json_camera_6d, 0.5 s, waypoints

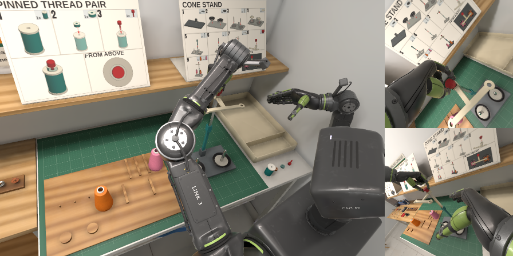R 324 -78 852, -88 48 -5, -41 -68 60, 96, tips 15 -12 123, 21 106 124, 4 106 125, -13 107 122, -28 104 102. L 98 -139 842, -14 69 71, 4 72 -69, 2, tips 1 -35 124, 30 -60 125, 7 -45 69, -10 -41 62, -22 -41 56. Base. Camera 1681, 14 -70 -70
{"right": {"position": [0.324, -0.078, 0.852], "rotation": [-0.252, -0.548, -0.797, -0.412, -0.685, 0.601], "gripper": 0.096, "thumb": [0.015, -0.012, 0.123], "index": [0.021, 0.106, 0.124], "middle": [0.004, 0.106, 0.125], "ring": [-0.013, 0.107, 0.122], "little": [-0.028, 0.104, 0.102]}, "left": {"position": [0.098, -0.139, 0.842], "rotation": [0.989, 0.068, 0.131, 0.042, 0.719, -0.694], "gripper": 0.002, "thumb": [0.001, -0.035, 0.124], "index": [0.030, -0.060, 0.125], "middle": [0.007, -0.045, 0.069], "ring": [-0.010, -0.041, 0.062], "little": [-0.022, -0.041, 0.056]}, "base": [0.000, 0.000, 0.000]}

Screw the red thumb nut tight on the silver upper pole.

{"right": {"position": [0.324, -0.078, 0.852], "rotation": [-0.251, -0.546, -0.799, -0.416, -0.685, 0.598], "gripper": 0.096, "thumb": [0.015, -0.012, 0.123], "index": [0.021, 0.106, 0.124], "middle": [0.004, 0.106, 0.125], "ring": [-0.013, 0.107, 0.122], "little": [-0.028, 0.104, 0.102]}, "left": {"position": [0.098, -0.139, 0.842], "rotation": [0.989, 0.068, 0.130, 0.041, 0.720, -0.692], "gripper": 0.016, "thumb": [0.006, -0.024, 0.124], "index": [0.024, -0.069, 0.125], "middle": [0.007, -0.045, 0.069], "ring": [-0.010, -0.041, 0.062], "little": [-0.021, -0.041, 0.055]}, "base": [0.000, 0.000, 0.000]}
